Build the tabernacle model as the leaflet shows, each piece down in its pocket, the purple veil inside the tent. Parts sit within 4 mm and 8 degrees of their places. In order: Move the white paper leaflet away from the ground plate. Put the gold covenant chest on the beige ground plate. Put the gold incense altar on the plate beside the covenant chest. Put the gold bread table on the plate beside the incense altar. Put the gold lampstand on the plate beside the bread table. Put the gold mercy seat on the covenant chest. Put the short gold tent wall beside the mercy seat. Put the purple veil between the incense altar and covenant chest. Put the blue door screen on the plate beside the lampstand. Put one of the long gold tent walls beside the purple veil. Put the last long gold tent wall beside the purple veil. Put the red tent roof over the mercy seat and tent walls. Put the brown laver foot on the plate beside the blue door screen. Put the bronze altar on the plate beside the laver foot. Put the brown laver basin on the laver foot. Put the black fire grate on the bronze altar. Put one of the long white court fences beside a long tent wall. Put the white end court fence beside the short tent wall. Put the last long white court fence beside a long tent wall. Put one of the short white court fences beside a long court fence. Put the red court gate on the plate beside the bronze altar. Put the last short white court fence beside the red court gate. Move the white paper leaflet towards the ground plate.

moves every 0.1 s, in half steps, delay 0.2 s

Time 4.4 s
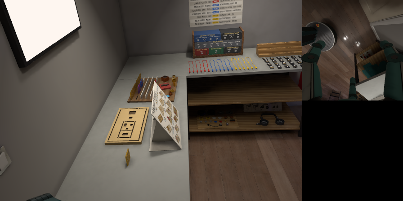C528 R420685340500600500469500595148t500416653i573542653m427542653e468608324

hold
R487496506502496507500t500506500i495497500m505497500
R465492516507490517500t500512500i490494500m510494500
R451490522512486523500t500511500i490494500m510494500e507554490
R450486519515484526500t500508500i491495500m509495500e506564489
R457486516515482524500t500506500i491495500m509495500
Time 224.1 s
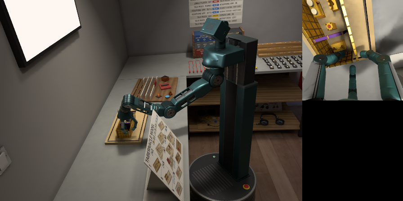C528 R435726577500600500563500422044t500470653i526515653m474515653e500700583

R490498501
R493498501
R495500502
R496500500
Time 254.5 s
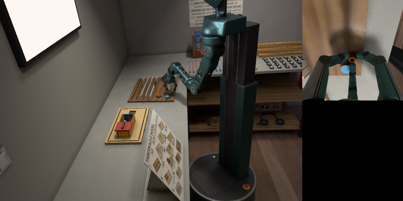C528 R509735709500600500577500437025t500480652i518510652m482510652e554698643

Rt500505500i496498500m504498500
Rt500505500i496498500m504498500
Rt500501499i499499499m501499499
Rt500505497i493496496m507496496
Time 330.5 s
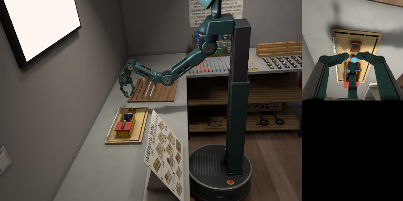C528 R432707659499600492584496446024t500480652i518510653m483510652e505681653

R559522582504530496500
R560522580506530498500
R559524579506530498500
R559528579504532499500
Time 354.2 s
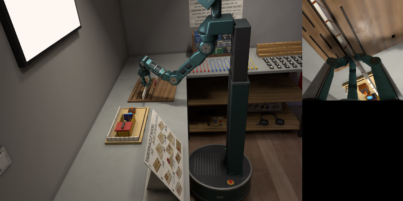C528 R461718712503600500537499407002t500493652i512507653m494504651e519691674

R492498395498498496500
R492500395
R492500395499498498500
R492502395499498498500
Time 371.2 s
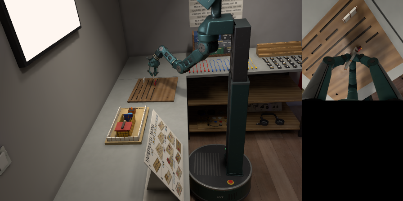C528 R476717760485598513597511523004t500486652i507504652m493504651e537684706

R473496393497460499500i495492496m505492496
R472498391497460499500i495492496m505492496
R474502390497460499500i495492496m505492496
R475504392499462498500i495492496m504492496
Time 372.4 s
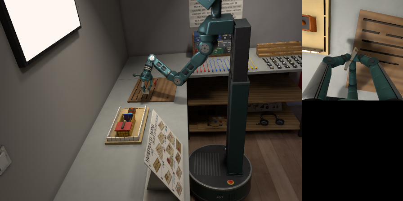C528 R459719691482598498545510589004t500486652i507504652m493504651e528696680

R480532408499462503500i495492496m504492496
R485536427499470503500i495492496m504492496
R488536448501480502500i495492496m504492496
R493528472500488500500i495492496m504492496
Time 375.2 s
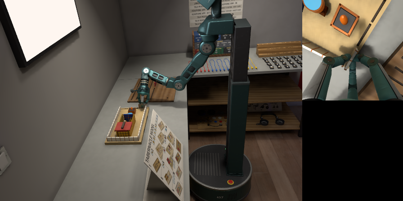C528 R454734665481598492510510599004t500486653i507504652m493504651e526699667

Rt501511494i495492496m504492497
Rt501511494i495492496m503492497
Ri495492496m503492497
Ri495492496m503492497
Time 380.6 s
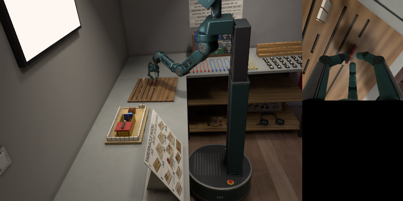C528 R479727763503599517599500483023t500480652i517510653m483510652e535687701

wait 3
R500510500t500499501
R500518500
R500524500
R500526500501500502500
R502524499
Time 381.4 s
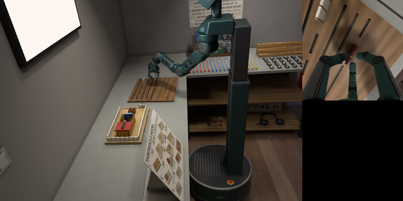C528 R479729763503599517599499483023t500480653i517510653m483510652e535687701

R500518500
R500512500
R500508500
R500504500
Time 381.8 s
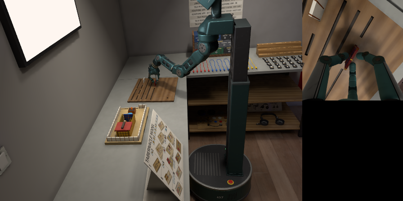C528 R479734763503599517599500483023t500479653i517510653m483510652e536689700

R500502500
hold
hold
Rt500506500i495497500m503498501
hold
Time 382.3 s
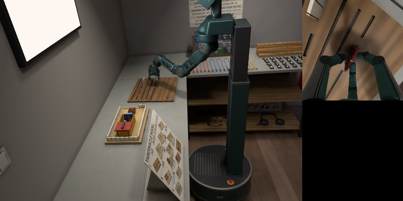C528 R479735763503599517599500483023t500479653i517510653m483510652e536689700

Rt500506499i495497499m504498500
Rt500506499i495497499m505497499
Rt500506500i495497500m505497500
Rt500500499i499500500
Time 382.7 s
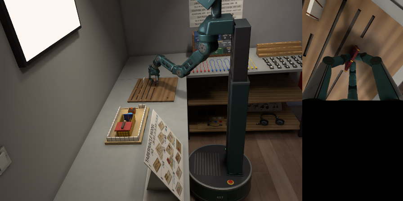C528 R479735763503599517599500483013t500486653i513507653m487508653e536689700

Rt500499499m505497499
Ri501500499m506496499
Rt500504499i497498499m503498499
Rt500508497i492496496m505497496
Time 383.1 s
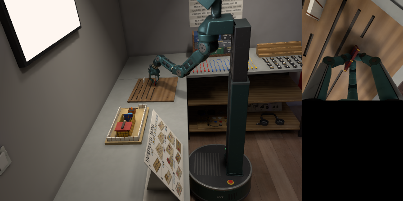C528 R479735763503599517599500483010t500485653i512507653m490506653e536689700

Rt500511495i489493494m509495494
Rt500511495m510494493
Ri492495496
Rt500510495i491495495
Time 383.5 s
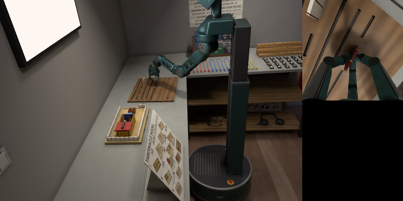C528 R479735763503599517599500483005t500487653i508505651m492505652e536689700

hold
hold
R500494500
R500486500
R500480500
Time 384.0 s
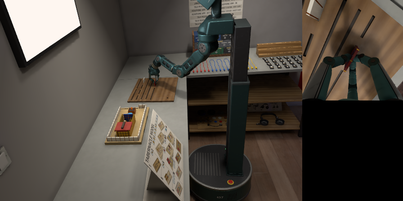C528 R479735763503599517599500483004t500486653i507504651m493504651e536689700

R502476499
R500478500
R500482500
R500486500
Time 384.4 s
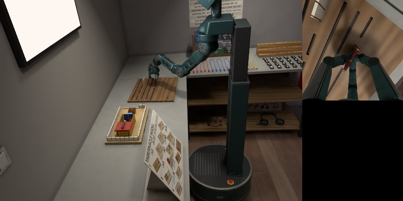C528 R479732763502599517599500483004t500486653i507504651m493504651e535688700

R500490500
R500494500
hold
hold
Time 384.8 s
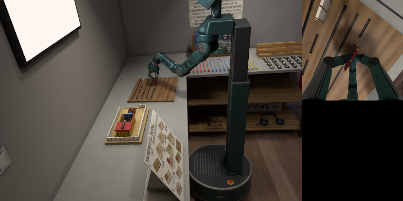C528 R479729763503599517599500483004t500486653i507504651m493504651e535688700

hold
R499490498500498500500
R497480495500496500500
R491470482500490500500
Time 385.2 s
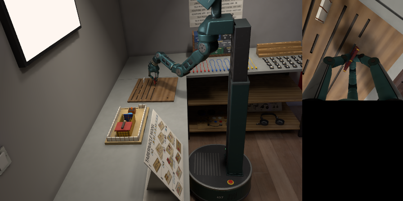C528 R479728763503599517599500484004t500486653i507504651m493504651e535688701

R484464463501480502500
R471464441499468503500
R458468422497456504500
R449476413497452504500
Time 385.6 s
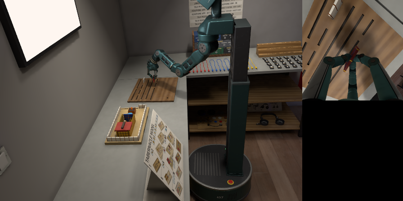C528 R477721758500598518600501495004t500486653i507504651m493504651e534688700

R447486412497452504500
R444494411495452504500
R444498411495454503500
R446502411496456502500
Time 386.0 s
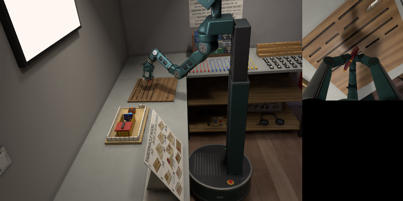C528 R465717739491599515595504530004t500486653i507504651m493504651e531689695

R448504410497456504500
R451508406497456504500
R453510407496456502500
R457514405498456501500
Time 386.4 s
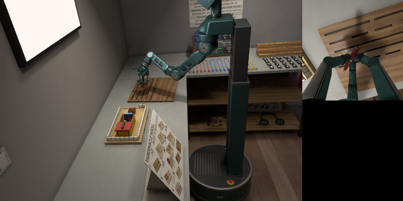C528 R454718719485599508580507560004t500486653i507504651m493504651e525689689

R459516406499456503500
R463520405499454503500
R468520405499454503500
R471522403499456503500
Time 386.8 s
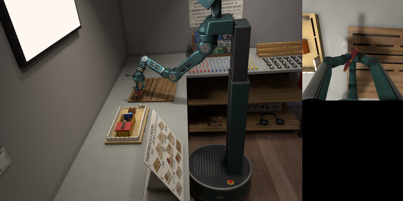C528 R444721699482598502556508583004t500486653i507504651m493504651e520688683

R474524404500456504500
R478524413502460504500
R483520428502466504500
R489516450501476502500
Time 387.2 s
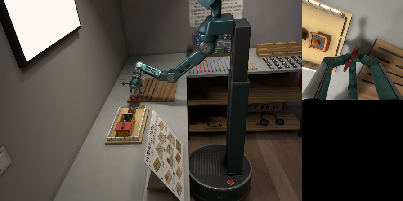C528 R438726677480598497525508597004t500486653i507504651m493504651e514686675

R493512468499486503500
R498506486498492501500
R500504496
R500500500500500500500
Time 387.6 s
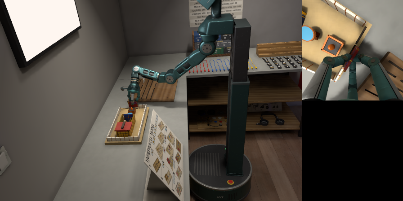C528 R436729667479598494509508599004t500486653i507504651m493504651e512685670

R500500500
hold
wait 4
R500502500
R501506502498500501500
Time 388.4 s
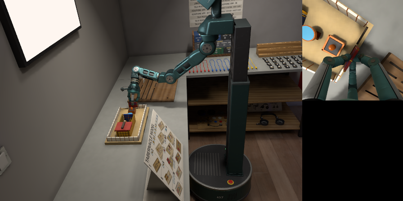C528 R436730667480598494508508599004t500486653i507504651m493504651e511685670

R503508501
R502510499
R500510500
R500510500
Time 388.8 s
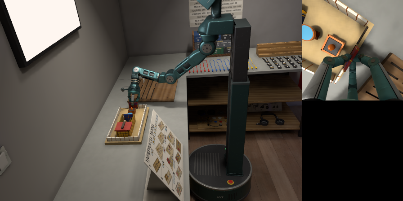C528 R436731667479598493508509599004t500486653i507504651m493504651e512685670

R500510500
R500510500
R500510500
R500510500
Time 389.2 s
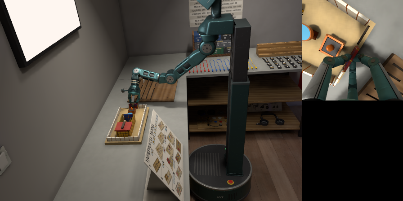C528 R436733667479598493508509599004t500486653i507504651m493504651e512685670

hold
R500502500
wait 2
Rt500505498i496498498m505497498
Rt500501500i499500500m501500500
Rt500499500i501500500m499500500
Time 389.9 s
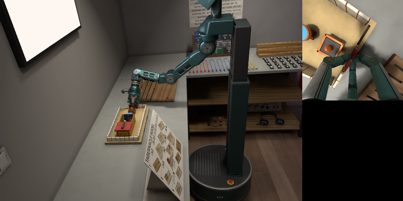C528 R436735667479598493508509599003t500486653i507504651m493504651e512686670

Rt500499500i502501500m498501500
Rt500498499
Rt500498499i503502500m497502500
Rt500494499i508504500m492505500
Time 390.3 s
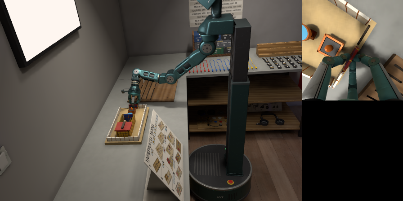C528 R436735667479598493508509599007t500484653i508505651m492505651e512686670

Rt500496500i507504501m492504501
Rt500498500i506503501
R500500500
hold
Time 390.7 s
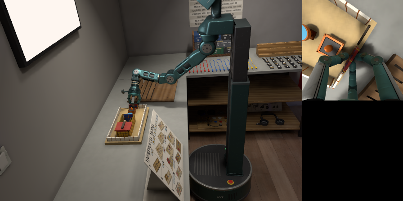C528 R436735667479598493508509599020t500479652i514508651m485508652e512686670

hold
R500492500t500499500i502501500m498501500
R502486499
R500480500m498501500
R500476500
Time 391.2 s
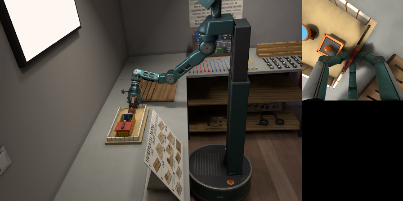C528 R436735667479598493508509599024t500479652i517510652m483510652e512686670

R500468500
R501464502500502500500
R502456517501510502500
R506450535501518502500
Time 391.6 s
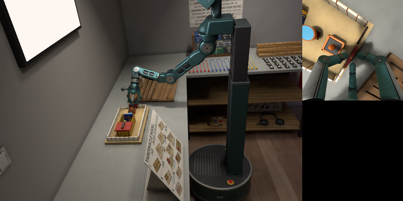C528 R436729667479598493508509599027t500478652i519511652m481511652e512685670

R510450557499526503500
R510454575499534503500
R510460586499538503500
R511464588500538504500
